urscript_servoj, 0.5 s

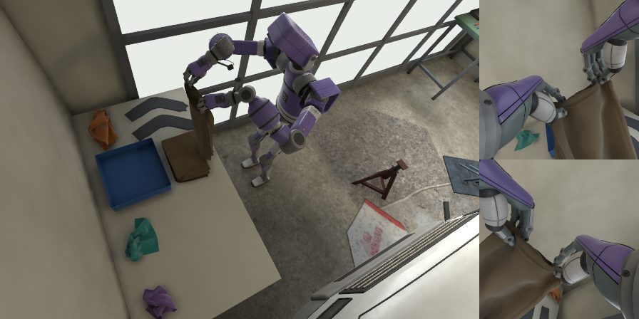R joints 103 22 -49 93 40 -97 30, 593 -79 513, 33 -13 -93, 92 25 29, 0, tips 17 47 121, 26 57 126, 3 53 124, -13 50 122. L joints 107 38 -67 103 54 -66 67, 585 38 483, 33 -38 -87, -92 6 -38, 0, tips 21 -44 123, 31 -57 126, 4 -54 124, -12 -51 121. Torso joints 503. Base. Camera 920 750 1469, -33 -36 -87, -88 45 15
servoj([1.8039, 0.3861, -0.8559, 1.6186, 0.7021, -1.6923, 0.5308]) # right
rq_move(255) # right
set_thumb([0.017, 0.047, 0.121]) # right
set_index([0.026, 0.057, 0.126]) # right
set_middle([0.003, 0.053, 0.124]) # right
set_ring([-0.013, 0.050, 0.122]) # right
servoj([1.8618, 0.6591, -1.1655, 1.7994, 0.9425, -1.1581, 1.1610]) # left
rq_move(255) # left
set_thumb([0.021, -0.044, 0.123]) # left
set_index([0.031, -0.057, 0.126]) # left
set_middle([0.004, -0.054, 0.124]) # left
set_ring([-0.012, -0.051, 0.121]) # left
set_torso([0.503])
set_base([0.000, 0.000, 0.0000])

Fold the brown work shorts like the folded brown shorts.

set_thumb([0.019, 0.072, 0.106]) # right
set_index([0.019, 0.036, 0.116]) # right
set_middle([0.004, 0.044, 0.120]) # right
servoj([1.8616, 0.6597, -1.1651, 1.7991, 0.9443, -1.1575, 1.1597]) # left
set_thumb([0.020, -0.075, 0.106]) # left
set_index([0.019, -0.037, 0.117]) # left
set_middle([0.004, -0.048, 0.120]) # left
